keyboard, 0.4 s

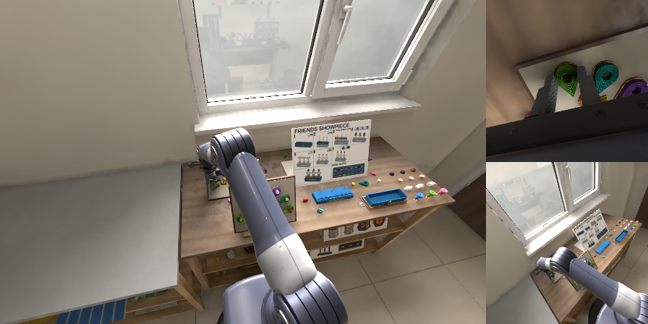R -150 748 586, 0 100 0, -20 0 98, 30. Base. Camera 785, 0 71 71, 100 0 0

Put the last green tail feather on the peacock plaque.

> f5 x6
